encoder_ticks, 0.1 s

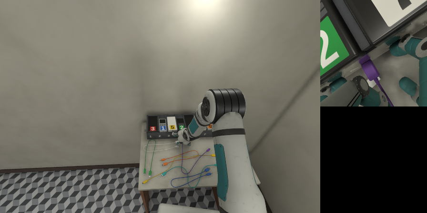R joints -9 51 110 -16 -11 -162, 648 112 42, 49 14 -86, -86 -11 -50, 65, tips 0 28 100, 43 -14 145, 27 37 143, -28 39 143, -45 -14 145. Torso joints 790. Base. Camera 25 197 922, 72 8 -69, 11 -99 0
1941,2629,3294,1863,1920,202,65,0,28,100,43,-14,145,27,37,143,-28,39,143,-45,-14,145,790,0,0,2048

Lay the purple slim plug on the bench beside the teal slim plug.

1940,2581,3341,1863,1922,204,88,0,27,100,65,-21,146,39,53,145,-39,53,145,-66,-23,145,791,0,0,2048
